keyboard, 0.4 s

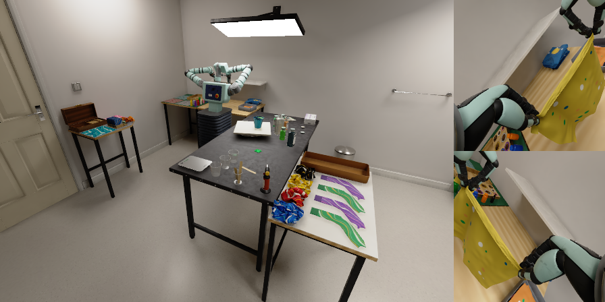R 24 483 2937, 0 100 0, 27 0 96, 0, tips 12 29 105, 18 39 105, 4 41 105. L -156 484 3032, 0 100 0, -64 0 -77, 0, tips 12 -33 105, 18 -41 105, 4 -39 106. Base. Camera 1615, 0 45 89, 100 0 0

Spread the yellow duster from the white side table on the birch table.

R> d1 f4 w1 L> d2 f4 w1
